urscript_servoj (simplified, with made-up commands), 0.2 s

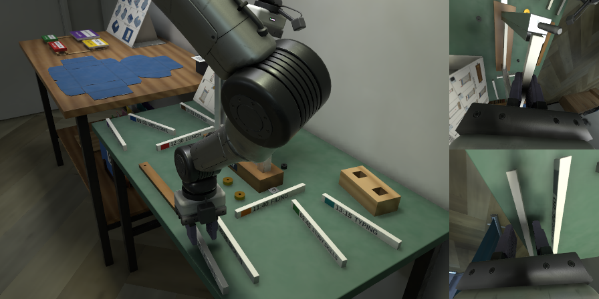R joints 33 44 -109 100 26 -55 7, 208 -248 766, -1 -6 -100, 99 -16 0, 32. L joints 78 7 -102 75 99 -81 -23, 482 -35 1061, -32 1 -95, -95 -1 32, 11. Torso joints 551. Camera -94 -813 1337, 46 73 -50, 85 -53 1
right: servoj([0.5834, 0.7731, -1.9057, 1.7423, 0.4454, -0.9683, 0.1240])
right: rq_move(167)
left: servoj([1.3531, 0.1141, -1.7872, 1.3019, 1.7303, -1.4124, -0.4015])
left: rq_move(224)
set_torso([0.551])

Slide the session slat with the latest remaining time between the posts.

right: servoj([0.5486, 0.7325, -1.8923, 1.6500, 0.4306, -0.8711, 0.1173])
left: servoj([1.3734, 0.1373, -1.8160, 1.3982, 1.6217, -1.3380, -0.3201])
left: rq_move(254)
